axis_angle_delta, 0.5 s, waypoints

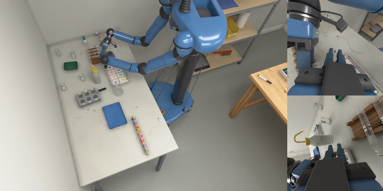R 644 -182 111, 50 63 -60, -1 -68 -73, 17. L 548 -180 119, -27 -76 -60, -83 50 -26, 16. Base. Camera 557 1199 1616, -12 -51 -85, -98 18 3

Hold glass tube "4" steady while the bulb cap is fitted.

right position: -0.1 0.0 0.0; rotation: 0.23 0.86 0.46 0.3; gripper: 0.0
left position: 2.0 -0.2 0.1; gripper: 0.0
base: 0.0 0.0 0.0
